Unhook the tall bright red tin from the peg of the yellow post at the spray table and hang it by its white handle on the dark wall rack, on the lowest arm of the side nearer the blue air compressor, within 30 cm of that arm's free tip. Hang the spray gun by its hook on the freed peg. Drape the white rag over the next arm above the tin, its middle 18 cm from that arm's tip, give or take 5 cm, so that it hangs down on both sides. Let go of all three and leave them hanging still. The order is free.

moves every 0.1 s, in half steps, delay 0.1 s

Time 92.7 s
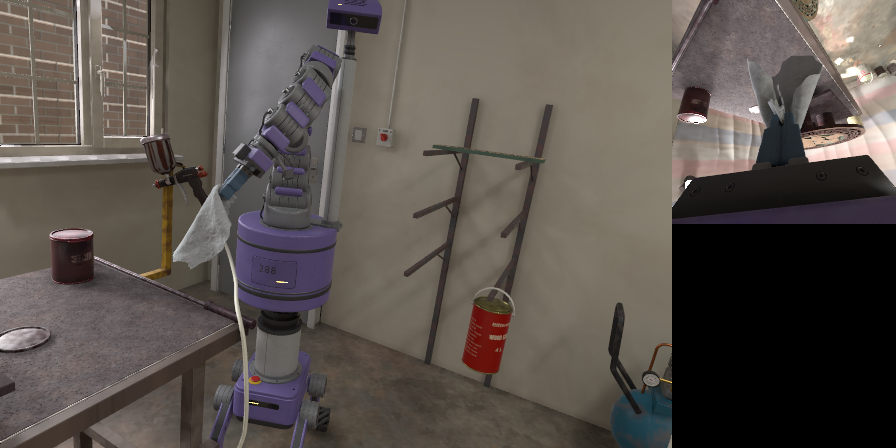C515 R440558503445577468549499413004e487474568

B505511535
B506514545
B507517554
B509520562
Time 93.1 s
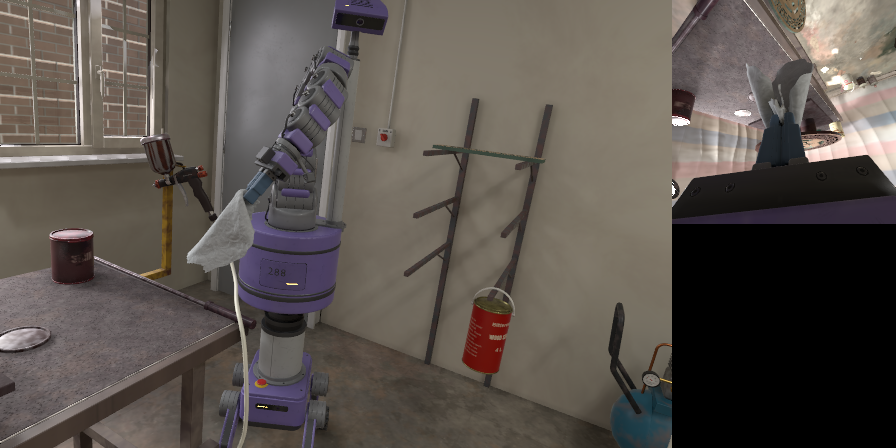C515 R457558498449577462559499419004e496474568

B510522568
B510523573
B510524577
B510525580
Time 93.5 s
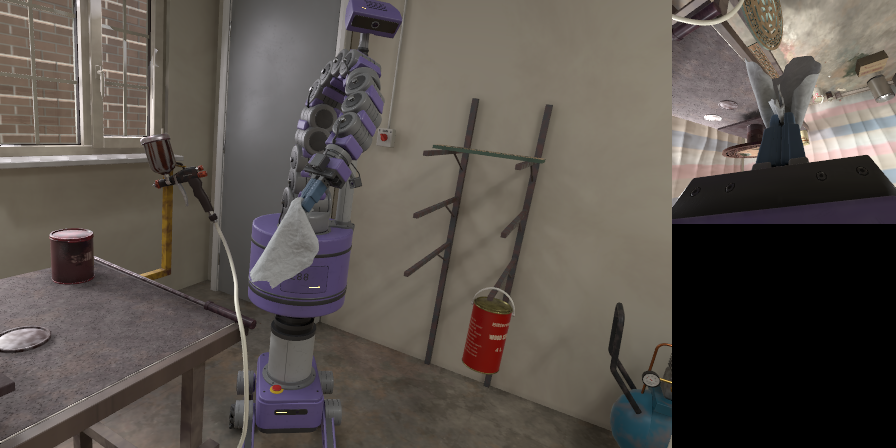C515 R492558493458577453574500433004e514474569

B511526581
B511526581
B510525579
B510524576
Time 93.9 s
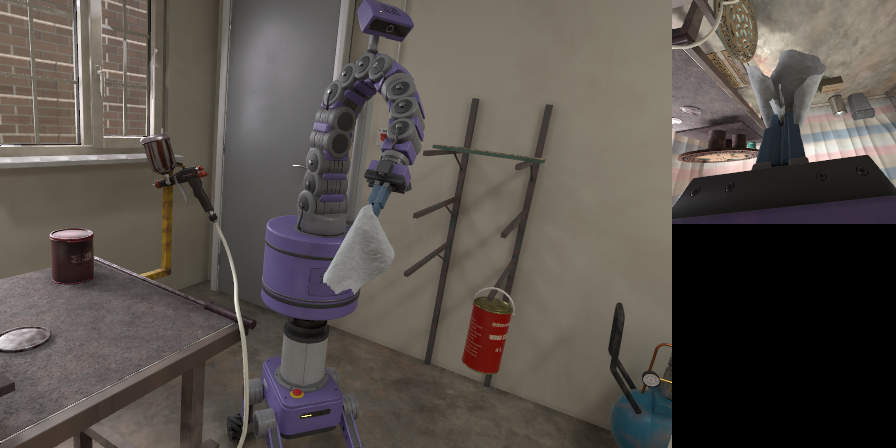C515 R531559496470577444588500453004e534474576

B510522571
B509521565
B508519558
B507516550
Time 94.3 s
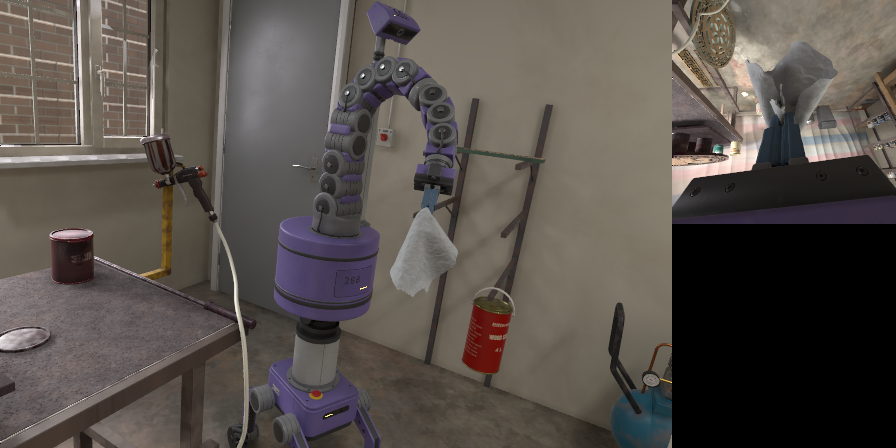C515 R564558507482577439596500472004e550474585

B505512541
B504509531
B503506521
B502503510
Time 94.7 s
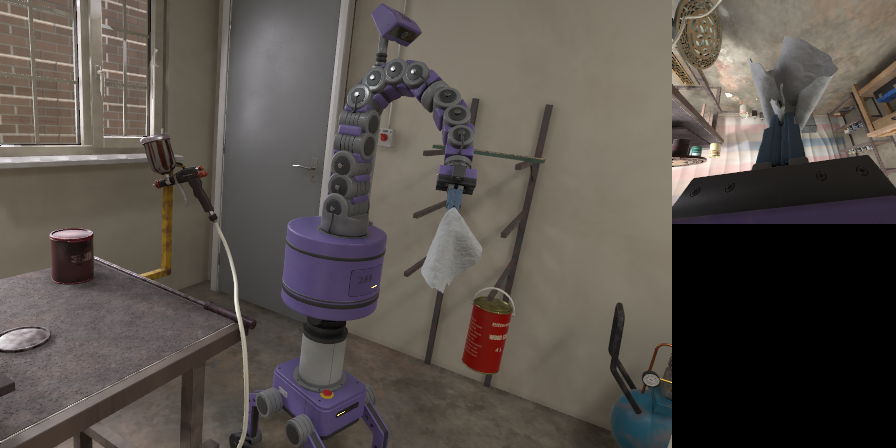C515 R580558515489577437599500483004e559474592

B501500506
B501497511
B502495521
B503492532
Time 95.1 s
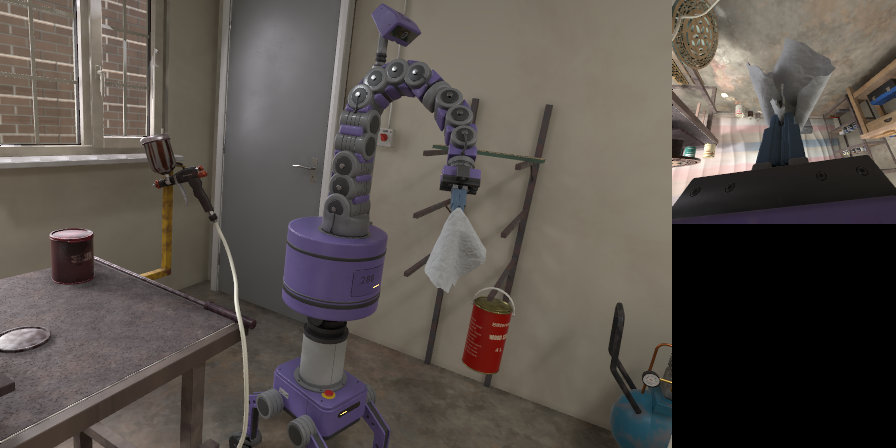C515 R583558517491577437599500486004e560474593

B504489542
B505487552
B505485560
B506484566
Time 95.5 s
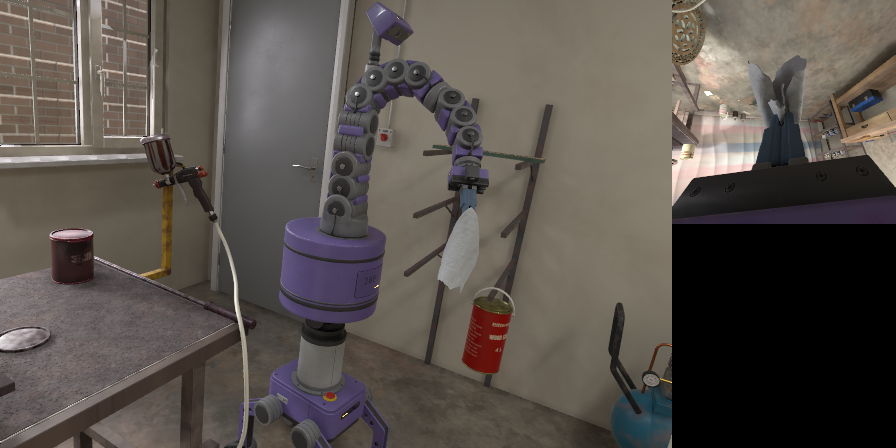C515 R593558522500577436600500500004e560474595

B507482572
B508481576
B508480579
B508480581
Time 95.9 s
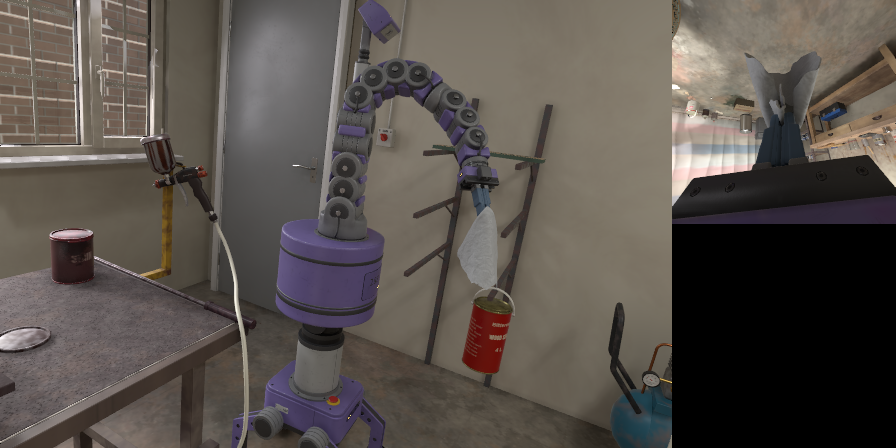C515 R607558534514577438598500521004e559474598

B508480581
B508480579
B508481576
B507482572
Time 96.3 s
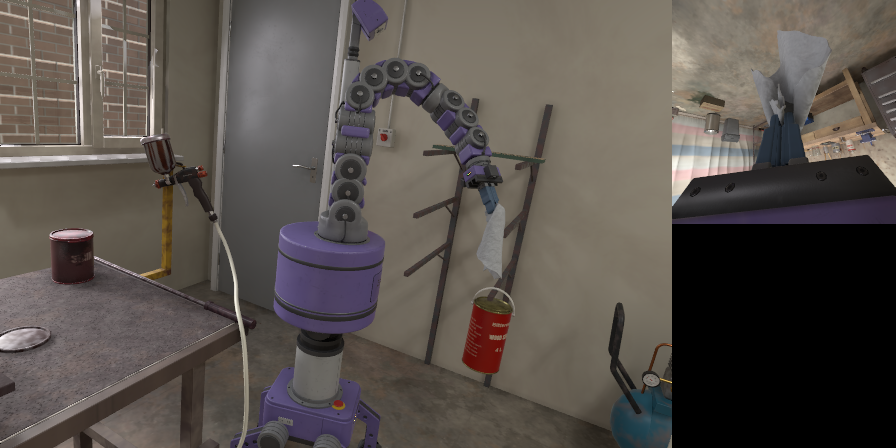C515 R619558550528577443590500544004e557474601

B507484567
B506485560
B505487551
B504489542
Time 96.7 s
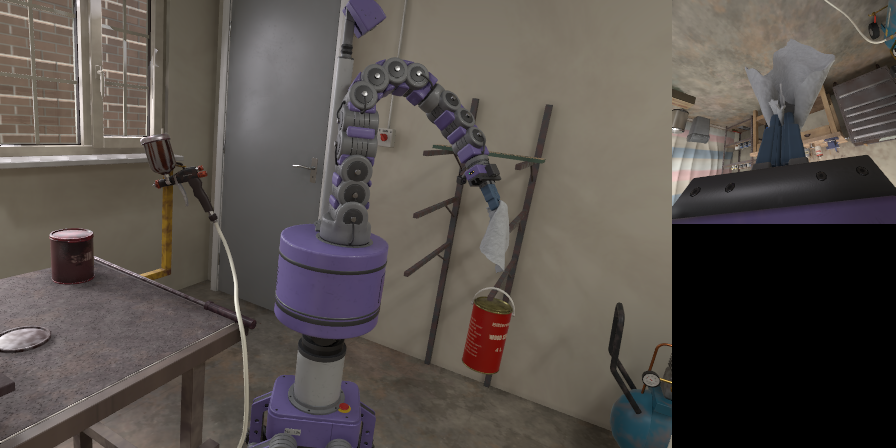C515 R626559565538577449580500560004e555474603

B503492533
B502494523
B501497512
hold
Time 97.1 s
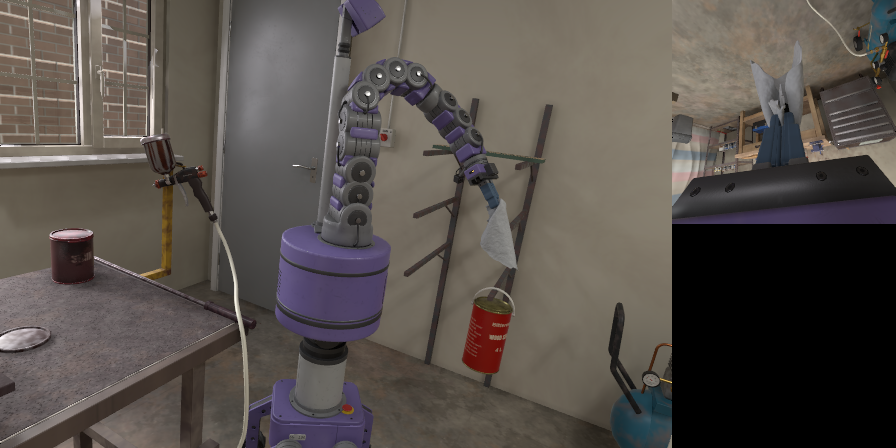C515 R628558572543577453574500567004e554474604

hold
hold
hold
hold
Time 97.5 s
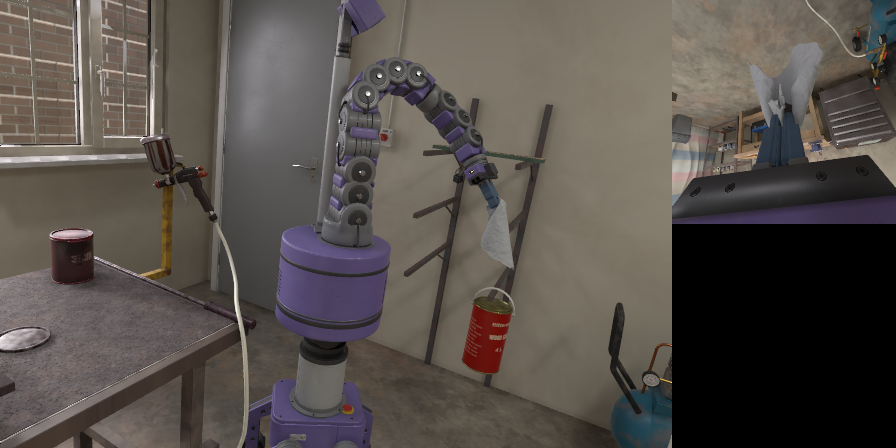C515 R628558572543577453574500567004e553474604

hold
hold
hold
hold
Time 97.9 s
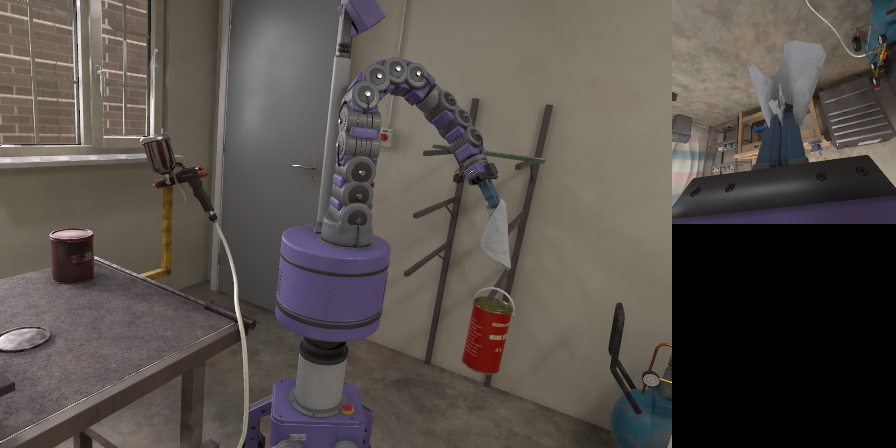C515 R628558572543577453574500567004e553474604

hold
hold
hold
hold
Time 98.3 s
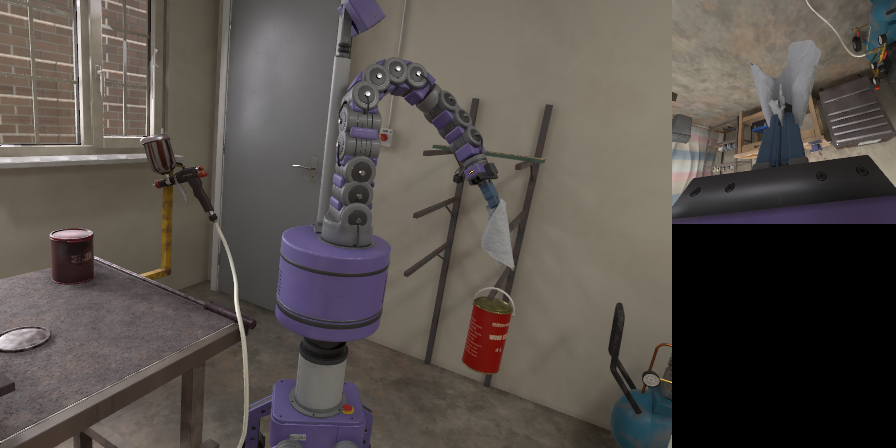C515 R628558572543577453574500567004e553474604

hold
hold
hold
hold
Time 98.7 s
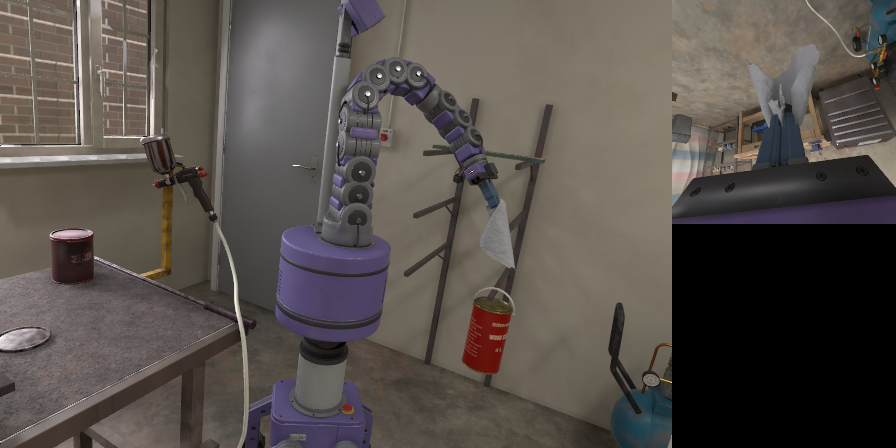C515 R628558572543577453574500567004e553474604

hold
hold
hold
hold
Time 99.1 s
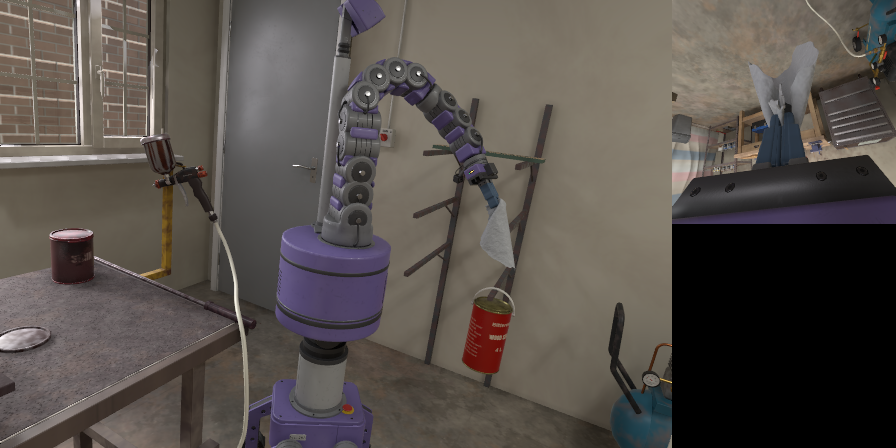C515 R628558572543577453574500567004e554474604

hold
hold
hold
hold
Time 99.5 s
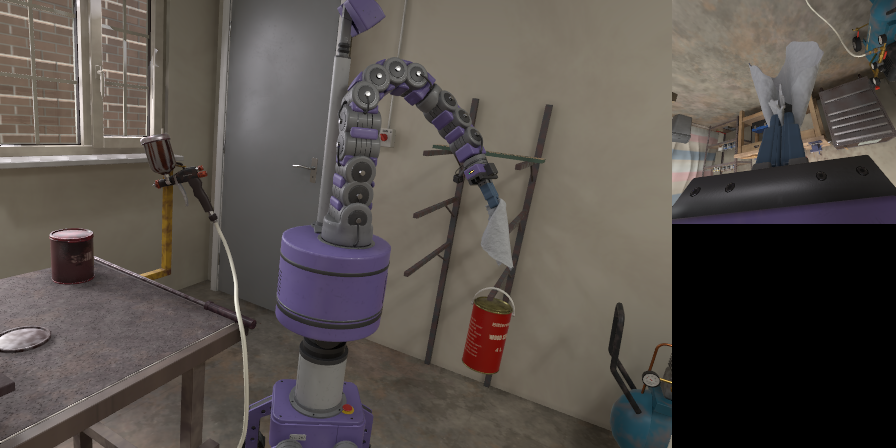C515 R628558572543577453574500567004e553474604

hold
hold
hold
hold
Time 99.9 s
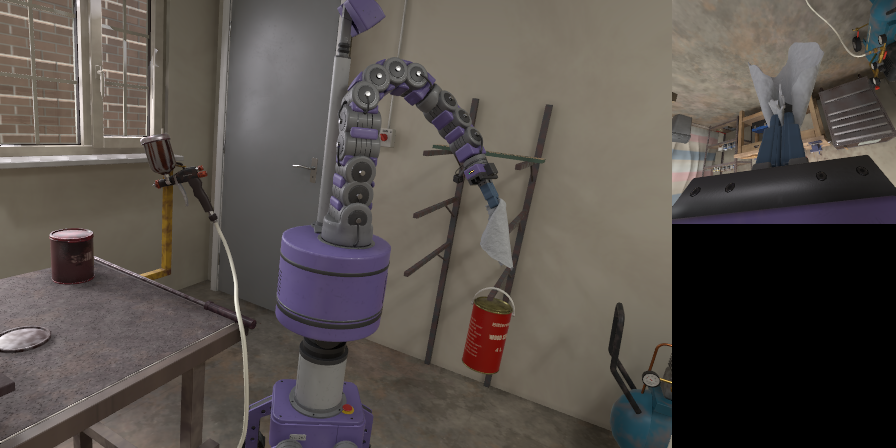C515 R628558572543577453574500567004e553474604

hold
hold
hold
hold
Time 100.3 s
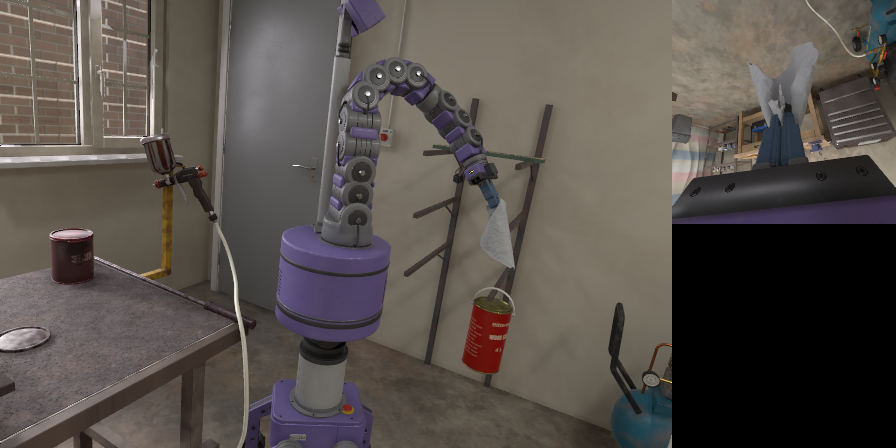C515 R628558572543577453574500567004e553474604

R500498500500498500500
R509502506500490498500
R521506516501480496500
R533508525499470496500
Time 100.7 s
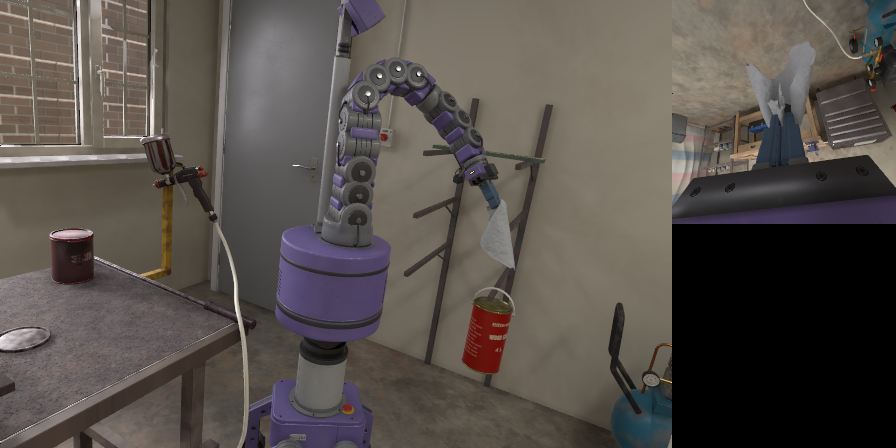C515 R629559573545577455571499570004e554474604

R540510531499464496500
R543512536500462494500
R543512536500460492500
R542514538502460492500
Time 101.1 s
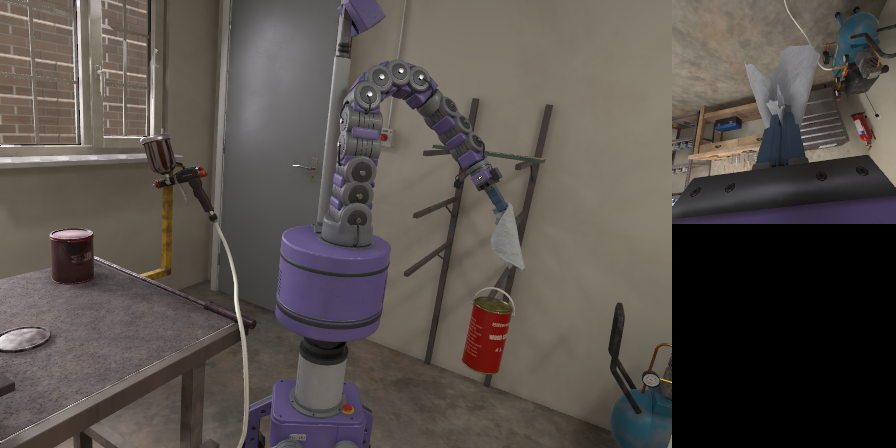C515 R638562581558575467551498586004e556476604

R542514538501460494500
R541514535500460494500
R539514535500460494500
R538514537500460494500
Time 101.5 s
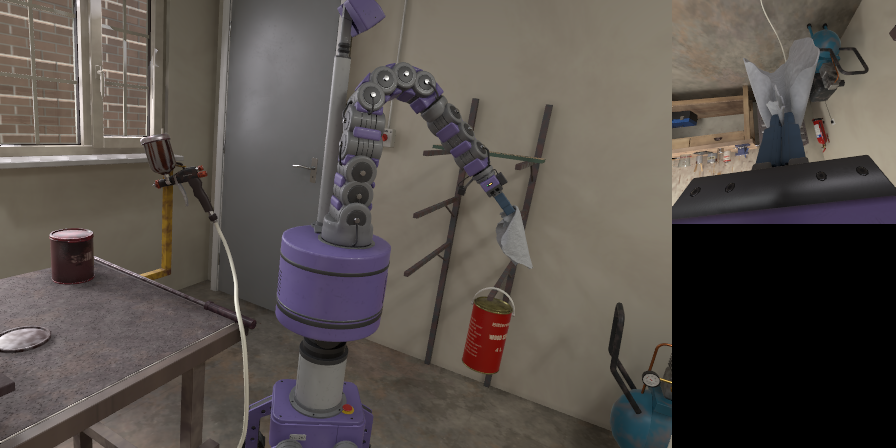C515 R647565589568572484525497597004e560479603

R540514537501460494500
R540512537501460494500
R539512535500462494500
R538514537500462494500
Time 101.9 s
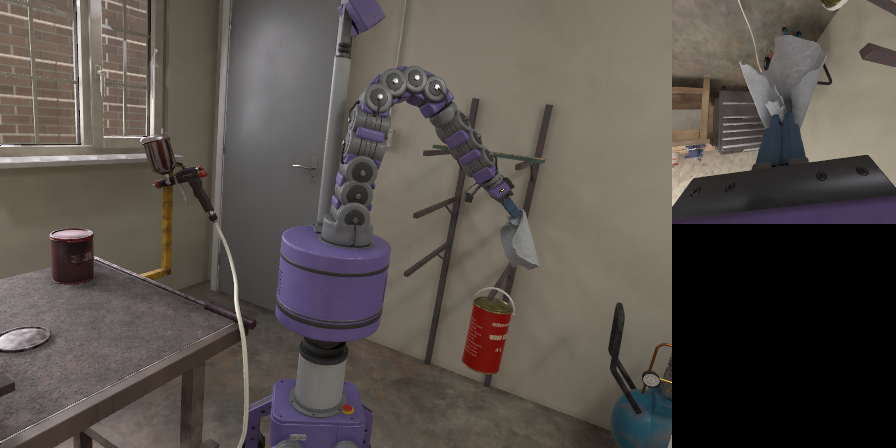C515 R656568597572569504497497600004e568481598

R537514540500462494500e549520477
R537512540502462492500
R536512544502464490500
R537512549503468488500
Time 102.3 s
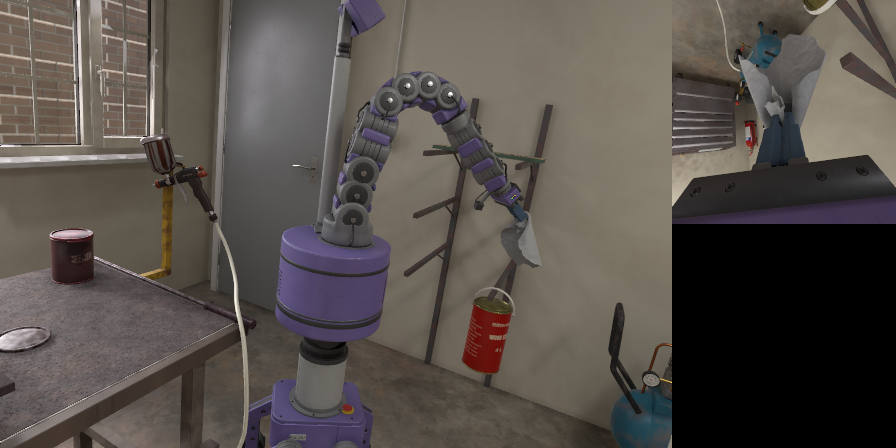C515 R665572606572566522471499596004e578485594

R539510557504472484500
R539510566506478483500
R540510576509484480500
R542506587512490478500
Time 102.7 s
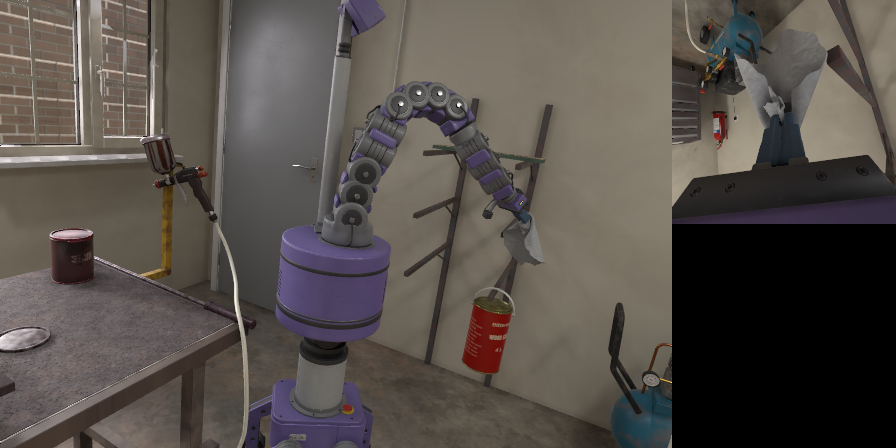C515 R673575619573557537455500589004e587493599

R544504596512496478500
R547504601509500482500
R547502601507500487500
R545502598504498493500
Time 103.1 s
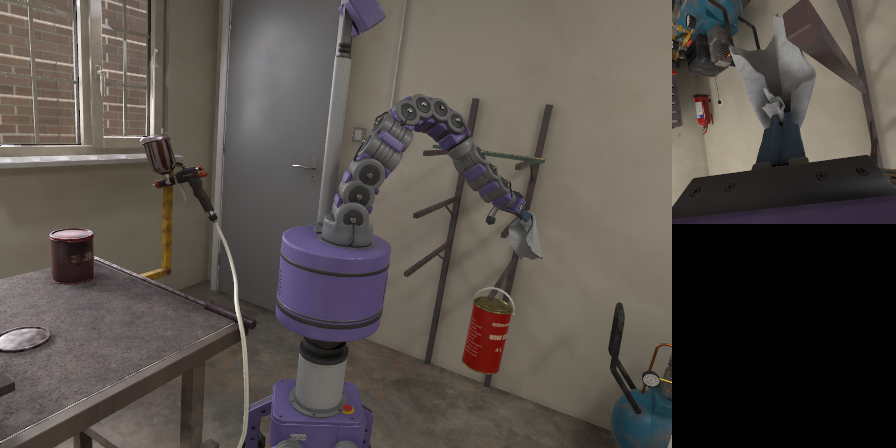C515 R684576640579544542453501588004e591505615

R544500594
R528498585
R508500572
R486494563
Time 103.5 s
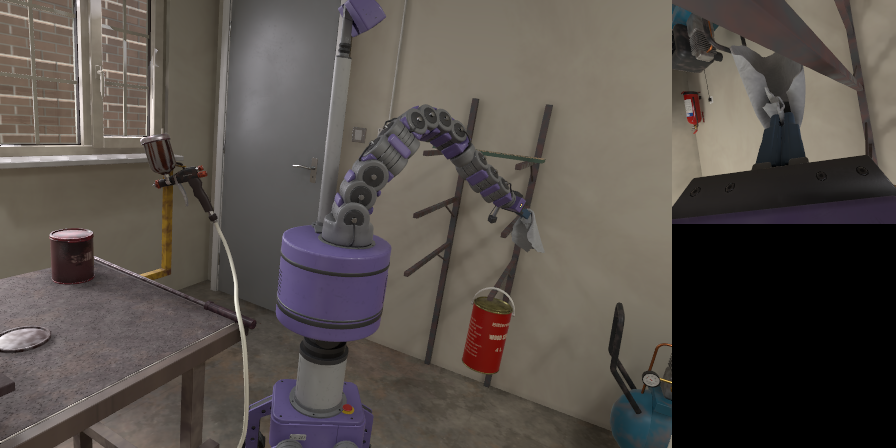C515 R692578659580542543452500588004e596512624

R466498551
R452496543e448514549
R443498539
R440506532
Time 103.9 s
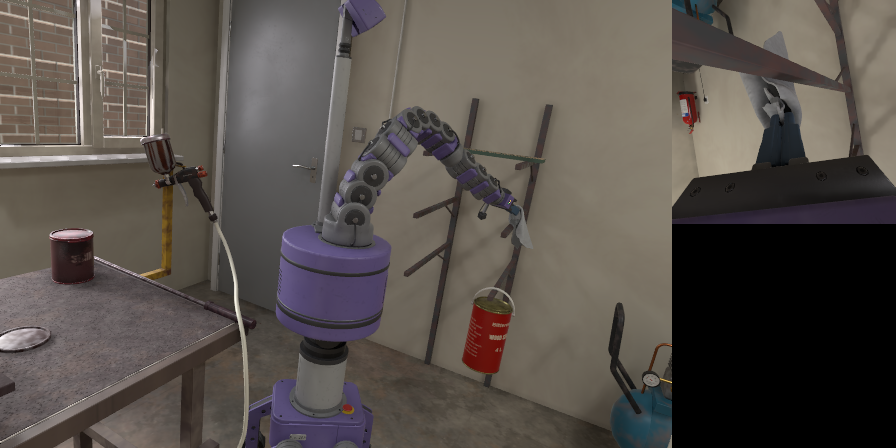C515 R684578670580542543452501588004e588515634

R446518527
R454528526
R462538521
R470544513500500500500
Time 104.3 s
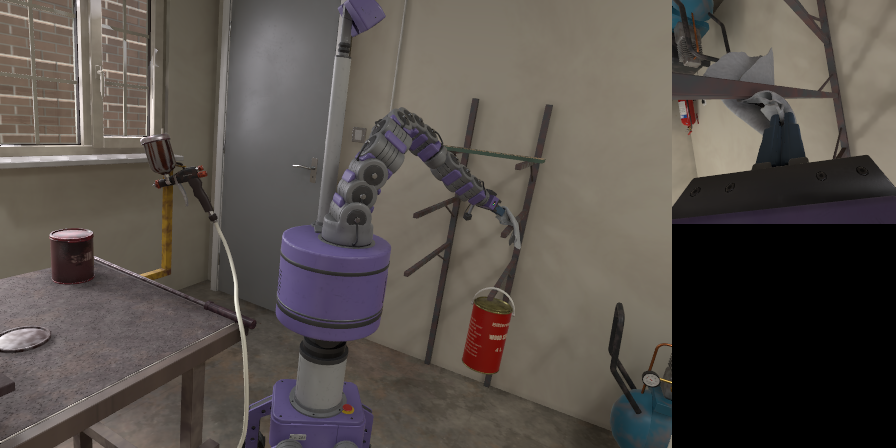C515 R674582677580542543452500588004e577519642

R477546509
R484546504
R492546500
R499544496
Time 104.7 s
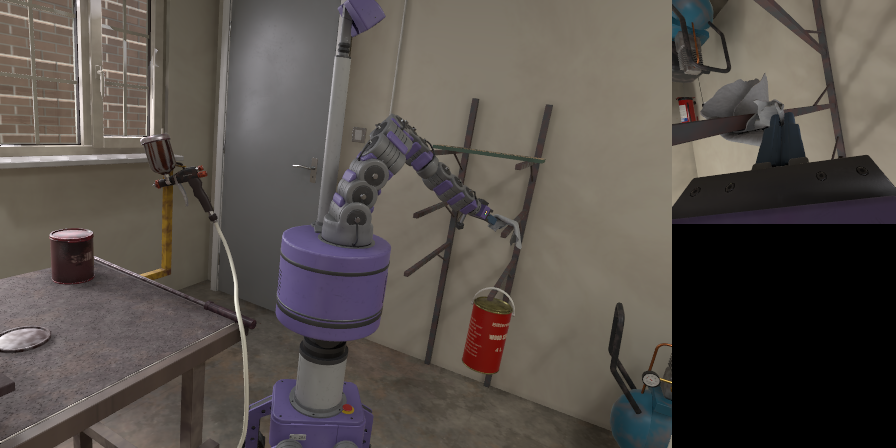C515 R670593679580542543453500588004e572529646

R503540495
R503536495
R503530495
R501516496
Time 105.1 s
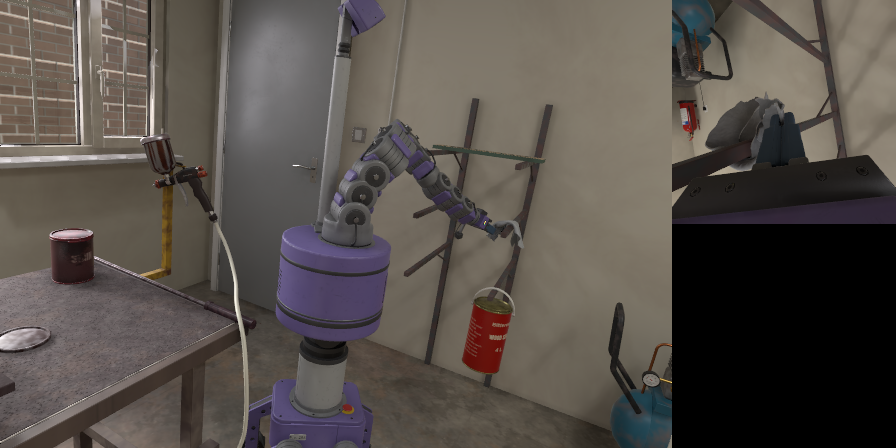C515 R671602678580542543453501588004e575536646

R498502500
Re531468508
hold
hold
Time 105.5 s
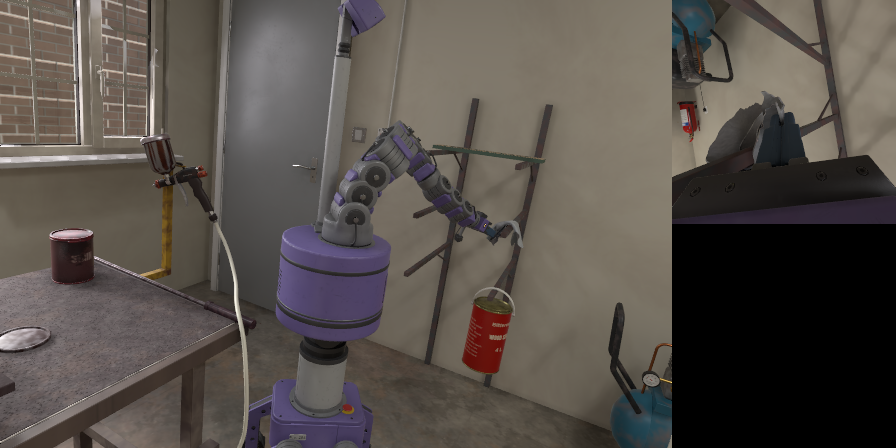C515 R671604678580542543453500588004e576538646

hold
R498494500
hold
hold
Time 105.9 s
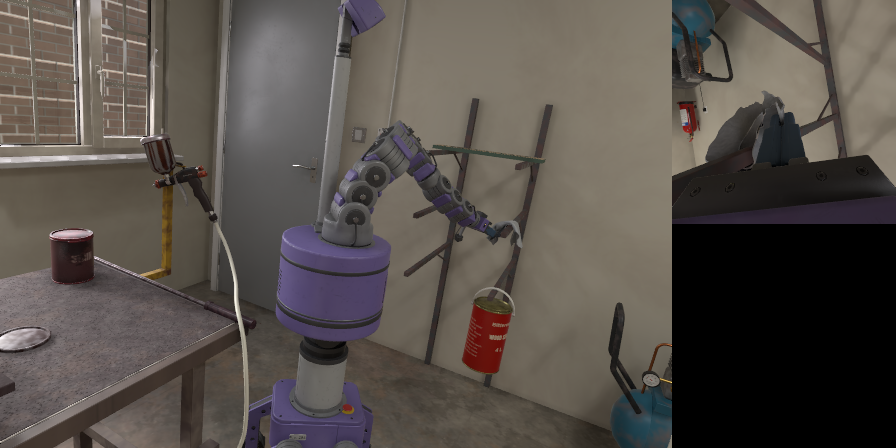C515 R671604678580542543453500588004e576538646

hold
R499496498500500500538
hold
hold
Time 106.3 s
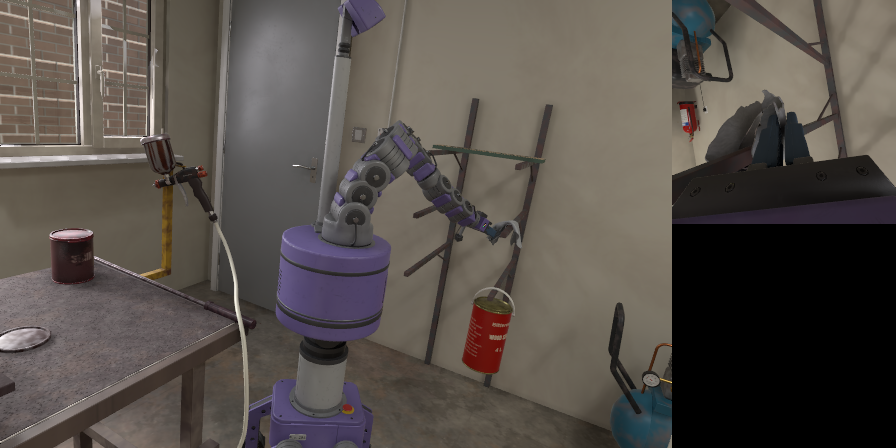C515 R671604678580542543453500588014e576538646

hold
hold
hold
hold
